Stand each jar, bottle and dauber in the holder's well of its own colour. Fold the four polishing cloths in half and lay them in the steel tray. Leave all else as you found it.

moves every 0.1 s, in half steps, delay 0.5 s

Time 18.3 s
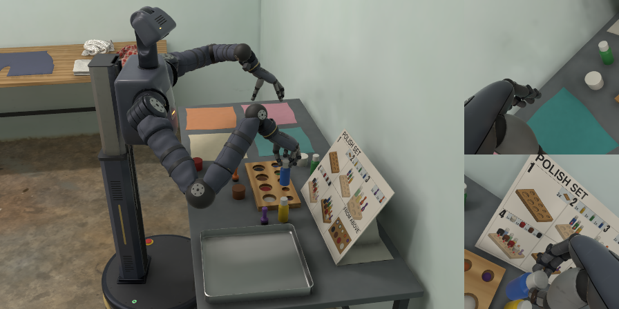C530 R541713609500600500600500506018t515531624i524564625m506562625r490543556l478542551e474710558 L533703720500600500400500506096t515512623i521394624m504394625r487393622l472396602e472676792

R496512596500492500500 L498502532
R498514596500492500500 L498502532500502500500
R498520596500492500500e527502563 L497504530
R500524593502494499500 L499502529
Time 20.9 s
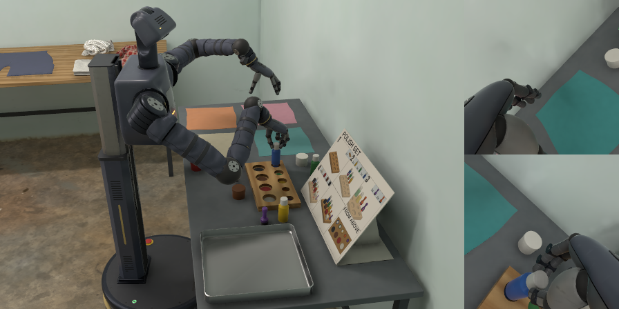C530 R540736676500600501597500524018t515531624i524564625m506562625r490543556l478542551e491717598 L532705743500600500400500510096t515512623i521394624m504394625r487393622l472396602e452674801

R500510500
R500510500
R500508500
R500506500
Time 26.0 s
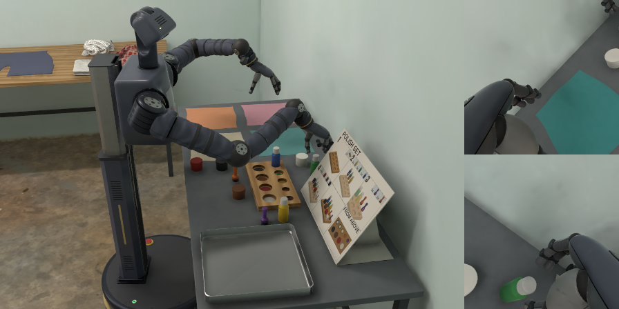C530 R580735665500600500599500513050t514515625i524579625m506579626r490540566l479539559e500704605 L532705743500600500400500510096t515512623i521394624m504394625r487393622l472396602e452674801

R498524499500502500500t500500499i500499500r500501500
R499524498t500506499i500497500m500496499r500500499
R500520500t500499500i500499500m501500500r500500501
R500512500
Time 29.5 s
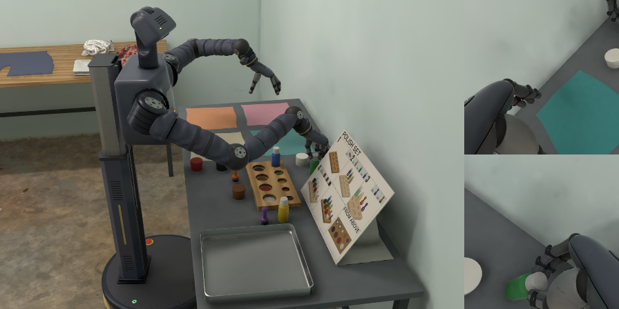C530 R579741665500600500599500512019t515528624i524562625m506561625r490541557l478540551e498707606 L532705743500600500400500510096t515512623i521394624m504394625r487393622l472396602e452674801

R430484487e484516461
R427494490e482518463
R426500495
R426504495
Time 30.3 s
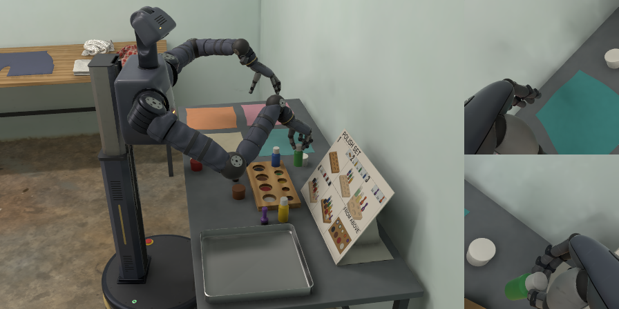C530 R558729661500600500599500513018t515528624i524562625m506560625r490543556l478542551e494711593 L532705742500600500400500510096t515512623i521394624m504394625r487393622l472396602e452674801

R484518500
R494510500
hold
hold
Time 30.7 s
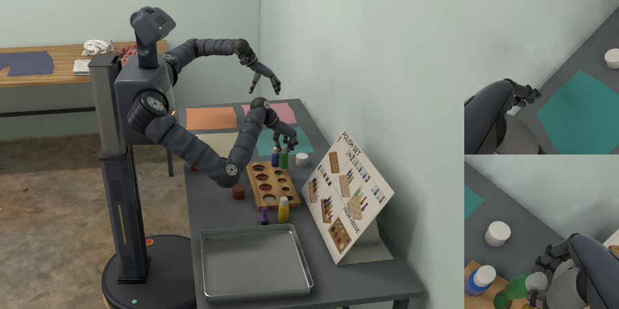C530 R545732661500600500599500513018t515528624i524562625m506560625r490543556l478542551e490716590 L532705742500600500400500510096t515512623i521394624m504394625r487393622l472396602e452674801

hold
R500500500
R500502500
R500506500
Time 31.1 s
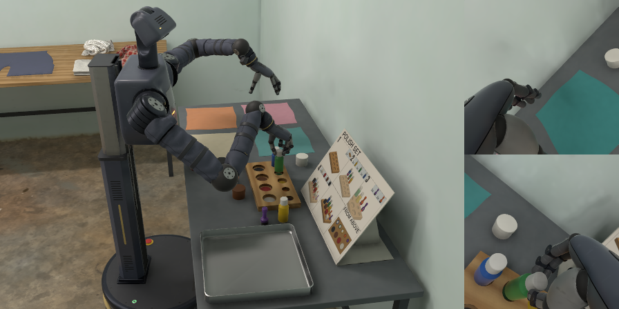C530 R543735661500600500599500513018t515528624i524562625m506560625r490543556l478542551e488718589 L532705743500600500400500510096t515512623i521394624m504394625r487393622l472396602e452674801

R501508498
R501510498
R500510500
R500512500
R500510500
R500510500
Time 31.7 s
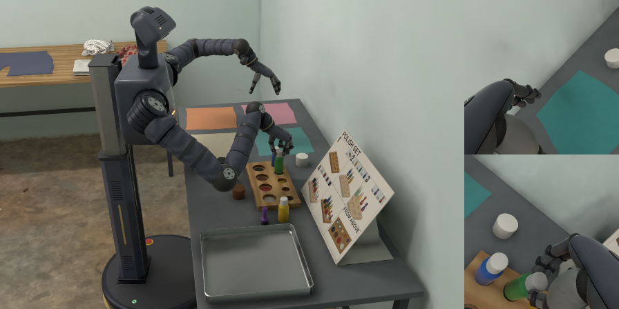C530 R543736661500600500599500513018t515528624i524562625m506560625r490543556l478542551e488718589 L532705743500600500400500510096t515512623i521394624m504394625r487393622l472396602e452674801

R500510500
R499510498
R499508498
R500506500
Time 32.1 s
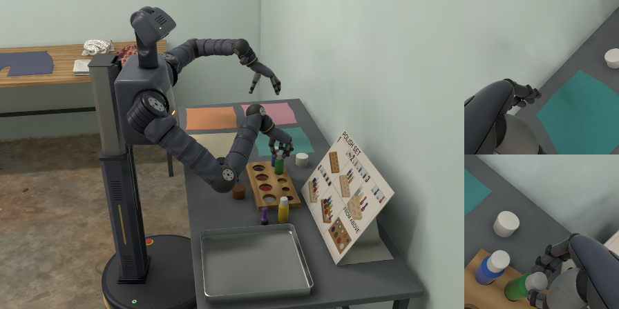C530 R543738661500600500599500513018t515528624i524562625m506560625r490543556l478542551e487719589 L532705743500600500400500510096t515512623i521394624m504394625r487393622l472396602e452674801

hold
R500500500
hold
hold
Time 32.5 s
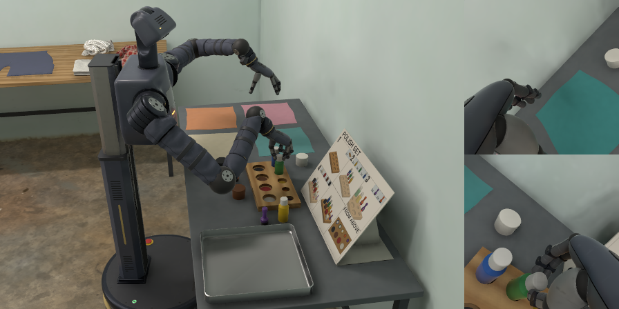C530 R543740661500600500599500513018t515528624i524562625m506560625r490543556l478542551e486720588 L532705743500600500400500510096t515512623i521394624m504394625r487393622l472396602e452674801

hold
hold
hold
Rt501512497i499494498m499494498
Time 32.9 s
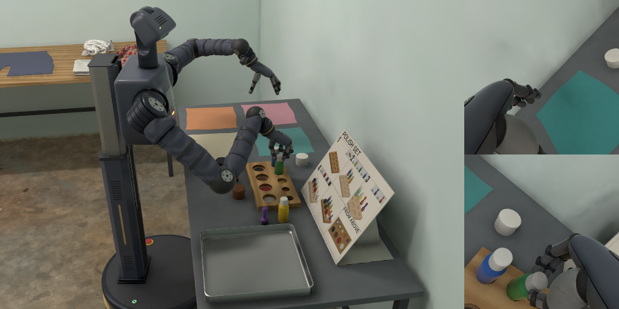C530 R543740661500600500599500513018t515528624i524562625m506560625r490543556l478542551e486720588 L532705743500600500400500510096t515512623i521394624m504394625r487393622l472396602e452674801

Rt500503499i500498499m500498499
Rt500499500i500501500m500501500
Rt500498500i500502500m500502500
Rt500497500i500504500m500504500
Rt500496500i500505500m500505500
Rt500490500i500512500m500514500r500499502l500500503
Rt500493500m500512500r500498506l501498505
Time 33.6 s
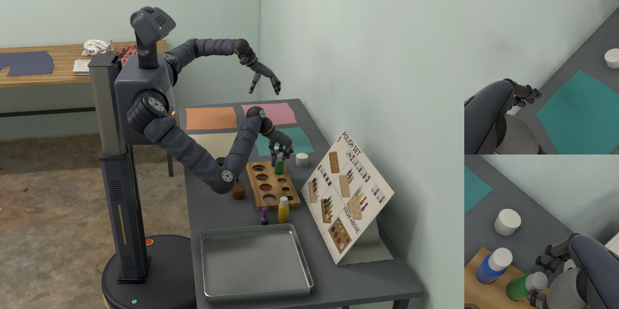C530 R543740661500600500599500513020t515527624i524562625m506561625r490543556l478542551e486720588 L532705743500600500400500510096t515512623i521394624m504394625r487393622l472396602e452674801

Rm500508500r500499504l501497505
Rr500498506l501498504
Rr500499505l500500503
Rr500498503l500500502
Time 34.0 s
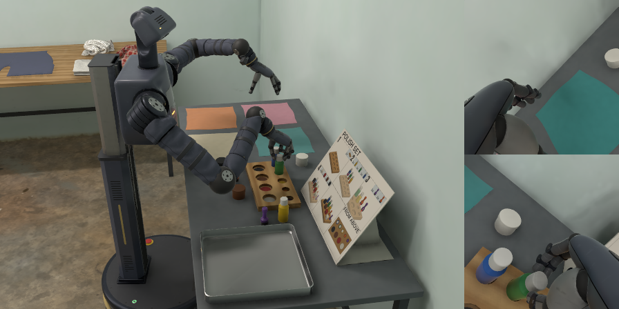C530 R543740661500600500599500513029t515523624i524568625m506566625r490543556l478542551e486720588 L532705743500600500400500510096t515512623i521394624m504394625r487393622l472396602e452674801

Rr500500502l500500502
Rl501500501
Rl501500501
R498496501t500497500i500503500m500503500
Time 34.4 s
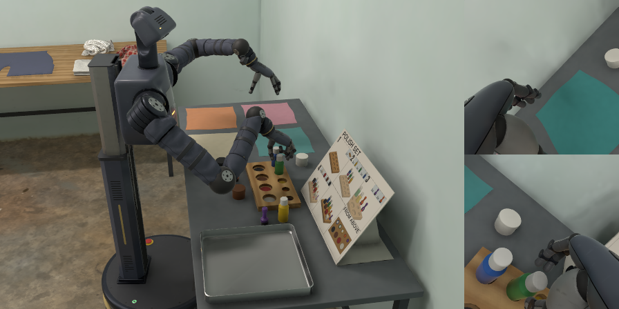C530 R543740661500600500599500513044t515517624i524576625m506576625r490541563l478539557e486720588 L532705743500600500400500510096t515512623i521394624m504394625r487393622l472396602e452674801

R498484499
R499468496499502498500
R500454484
R497452466500502500500
R497462441500504500500
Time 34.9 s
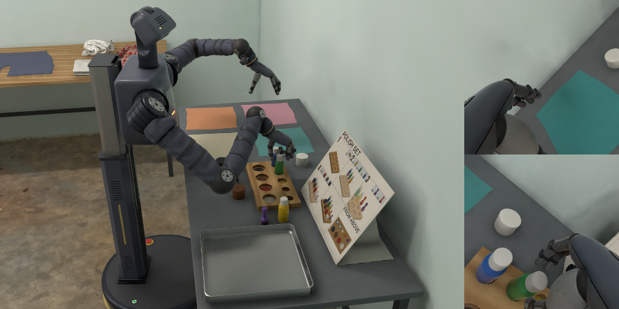C530 R543740661500600500599500513046t515517624i524577625m506577625r490540566l479539559e486720588 L532705743500600500400500510096t515512623i521394624m504394625r487393622l472396602e452674801

R496474420500506500500
R495484410
R496490408501504502500
R497494410500504500500
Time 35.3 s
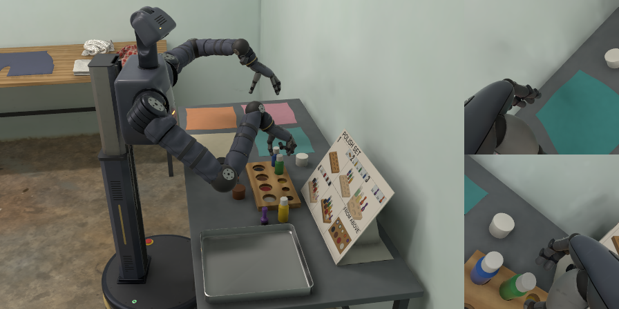C530 R543732657501600500599500512050t515514624i524579625m506579625r490540566l479539559e488717587 L532705743500600500400500510096t515512623i521394624m504394625r487393622l472396602e452674801

R495498410500506500500e459486430
R495500410
R495502410500504500500
R495506410500506500500
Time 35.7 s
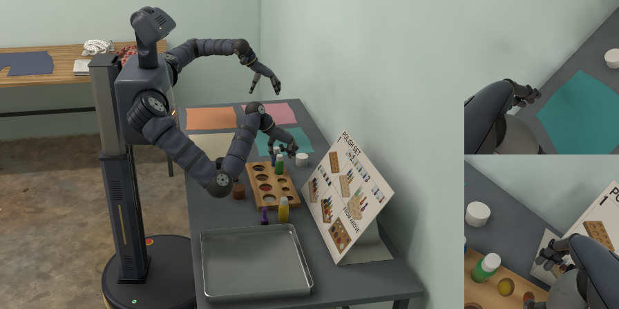C530 R542728639500600500600500508050t515514624i524579625m506579625r490540566l479539559e483716573 L532705742500600500400500510096t515512623i521394624m504394625r487393622l472396602e452674801

R493508411
R493510411500504500500
R494514415500506500500
R495520427498506501500
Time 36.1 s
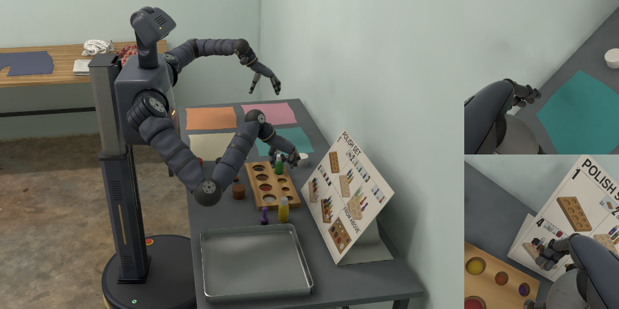C530 R541727620501600500600499505050t515514624i524579625m506579625r490540566l479539559e473713559 L532705743500600500400500510096t515512623i521394624m504394625r487393622l472396602e452674801

R497526443498504501500
R499526463500504500500
R499520480
R499510490
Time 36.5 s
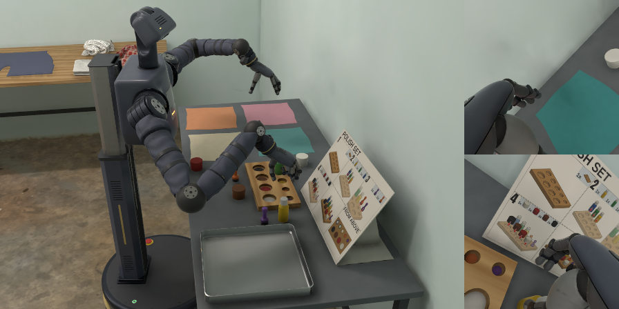C530 R540730601501600500600499501050t515514624i524579625m506579625r490540566l479539559e461709547 L532705742500600500400500510096t515512623i521394624m504394625r487393622l472396602e452674801

hold
hold
R500502500t500502500i500499500m500499500
R500506500t500506500i500495500m500495500
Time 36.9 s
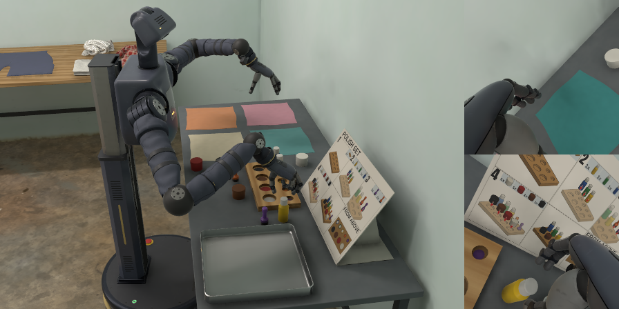C530 R540735592500600500600500498050t515514624i524579625m506579625r490540566l479539559e454707543 L532705742500600500400500510096t515512623i521394624m504394625r487393622l472396602e452674801

R500512500
R500520500t500500501i500499500m500499500
R501524502t500504500i499498500m500498499
R501526502t500501500m500498500
R500524500t500506499i499497500m500496499
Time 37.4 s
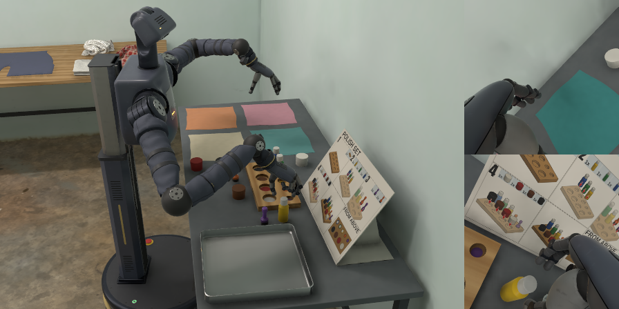C530 R540735591501600500600499498049t515515624i524579625m506579625r490540566l479539559e453708543 L532705743500600500400500510096t515512623i521394624m504394625r487393622l472396602e452674801

R500518500t500501500i501500500m500501500
R500512500501500502500t500499500i501500500m500501500
hold
Rm500499500
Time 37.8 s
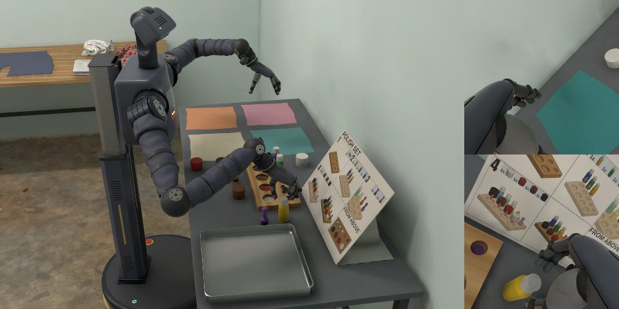C530 R540740592500600500600500498040t515520625i524575625m506575625r490540566l479539559e452709543 L532705742500600500400500510096t515512623i521394624m504394625r487393622l472396602e452674801

hold
hold
Rt500505500i499495500m500496500
hold
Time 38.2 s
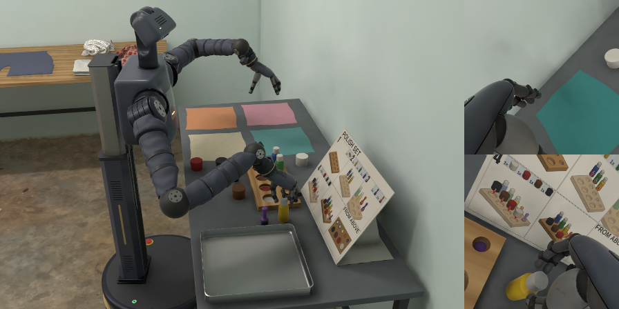C530 R540743592500600500600500498038t515521624i524574625m506574625r490540566l479539559e452710544 L532705742500600500400500510096t515512623i521394624m504394625r487393622l472396602e452674801

Ri500495500m500496500
Rt500504500i500495500m500496500
Rt500504500i500495500m500496500
Rt500504500i500495500m500496500
Rt500504500i500495500m500496500
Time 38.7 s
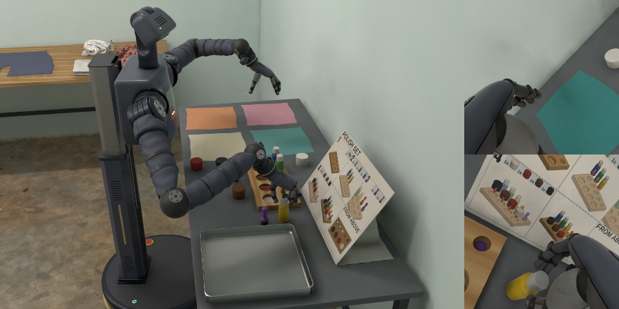C530 R540743592500600500600500498032t515524624i523570625m506570625r490540566l479539559e452710544 L532705742500600500400500510096t515512623i521394624m504394625r487393622l472396602e452674801

Rt500499500i500500499m500496500
Ri500501500m500498500
Rt500507498i499496499m500499499
Rt501514497i499493499m500497499r500500497l500500497
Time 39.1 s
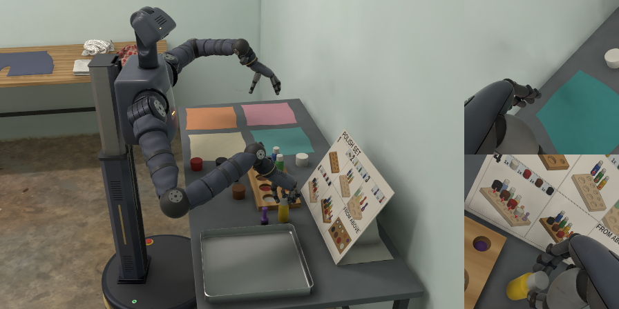C530 R540743592500600500600500498023t515528624i524565625m506566625r490540566l479539559e452710544 L532705742500600500400500510096t515512623i521394624m504394625r487393622l472396602e452674801

Rt501510498i499495499m500498499l501500497
Rt501509498i499495499m500496499r500500497
Rt501510497i499493498m500495498r500500497l501501498
Rt501511497l500500498
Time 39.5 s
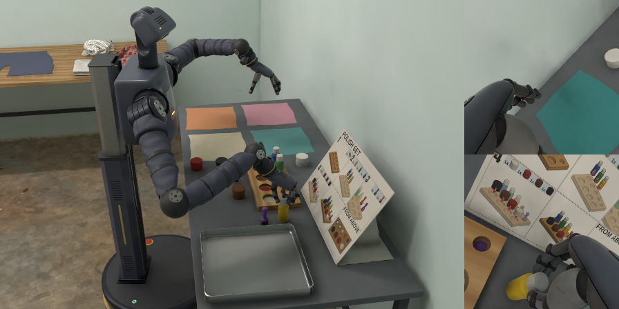C530 R540743592500600500600500498022t515527624i524564625m506564625r490540566l479539559e452710544 L532705742500600500400500510096t515512623i521394624m504394625r487393622l472396602e452674801

Rr500500497l500500498
Rr500501497l500500498
Rl500501498
Rr500501497l500501498
R500494500
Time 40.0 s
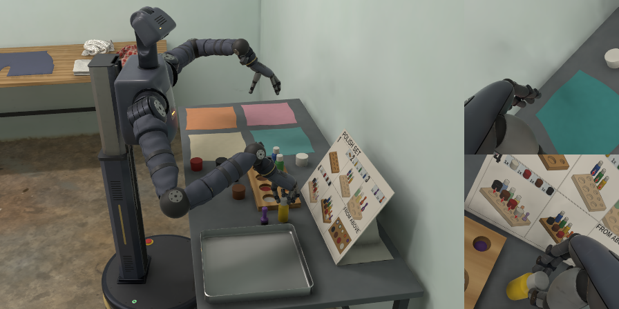C530 R540743592500600500600500498019t515530624i524563626m506564625r490540561l479540555e452710544 L532705742500600500400500510096t515512623i521394624m504394625r487393622l472396602e452674801

R500482500
R501464504498500499500r500501499l500501499
R500450508
R502448524500498500500t501512497i499492498r500501499l500501499
R506458546500496500500t502514496m500494497r500501499
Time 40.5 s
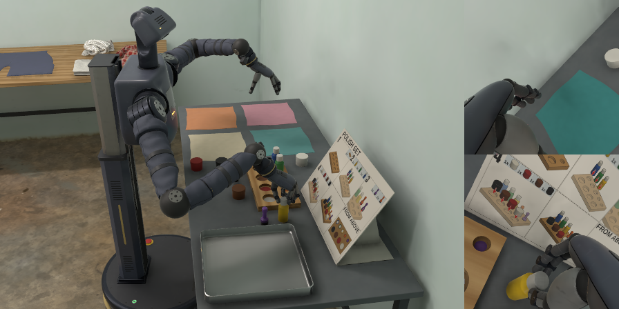C530 R540743592500600500600500498019t515530624i524563626m506564625r490541558l478541552e452710544 L532705742500600500400500510096t515512623i521394624m504394625r487393622l472396602e452674801

R507472564500494500500t502515495i499491497m499493497e547506529
R507480573500492500500t502516495
R507486573500492500500i498491497
R505492573500494500500
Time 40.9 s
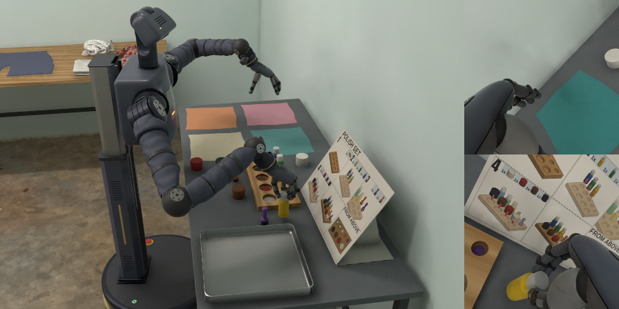C530 R540735593500600499600500498019t515530624i524563626m506564625r490542556l478542551e456708544 L532705742500600500400500510096t515512623i521394624m504394625r487393622l472396602e452674801

R505496573500494500500
R505500575500494500500
R507502575500494500500
R507502575500492500500
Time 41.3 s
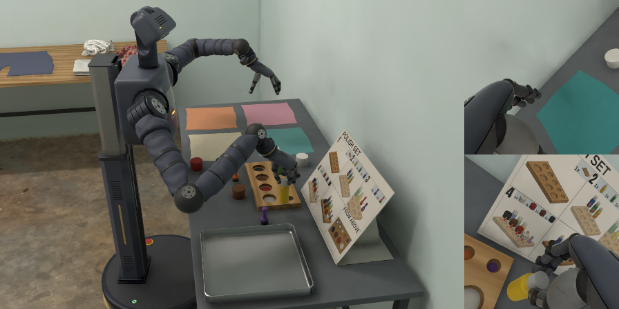C530 R541730606500600499600500503018t515530624i524563625m506563625r490543556l478542551e466711552 L532705742500600500400500510096t515512623i521394624m504394625r487393622l472396602e452673801

R507504575
R505506575500494500500
R505510567
R504518555
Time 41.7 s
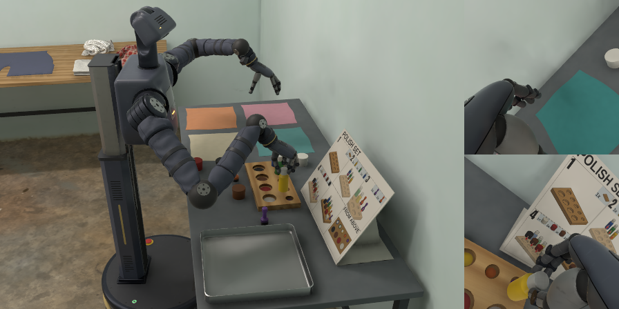C530 R542729622500600499600500508018t515530624i524563625m505563625r490543556l478542551e475714562 L532705742500600500400500510096t515512623i521394624m504394625r487393622l472396602e452673801

R504522538
R502520524
R501514512
hold
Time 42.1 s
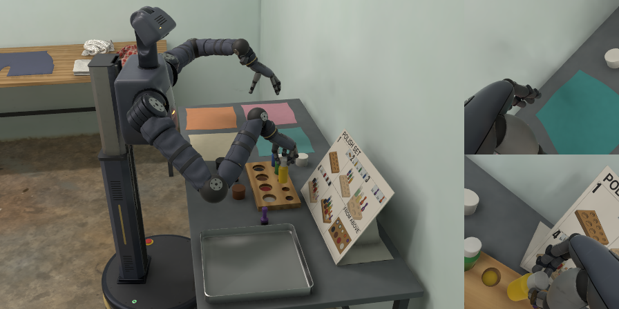C530 R544730638500600499599500512018t515530624i524563625m505563625r490543556l478542551e482716574 L532705743500600500400500510096t515512623i521394624m504394625r487393622l472396602e452673801

hold
hold
R500500500
R501502502
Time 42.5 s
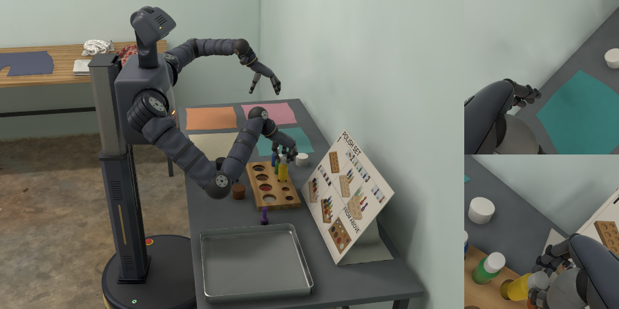C530 R544735646500600499599500512018t515530624i524563625m505563625r490543556l478542551e483718578 L532705743500600500400500510096t515512623i521394624m504394625r487393622l472396602e452673801

R499504502
R499508502
R499510502
R501510502
R500510500
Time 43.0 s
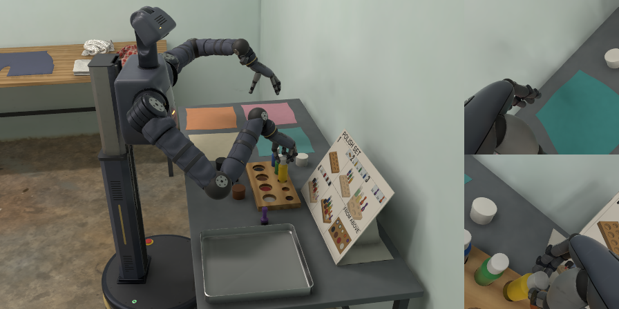C530 R544735646500600499599500512018t515530624i524563625m505563625r490543556l478542551e483719579 L532705742500600500400500510096t515512623i521394624m504394625r487393622l472396602e452673801

R500510500
R500510500
R500510500
R499510498
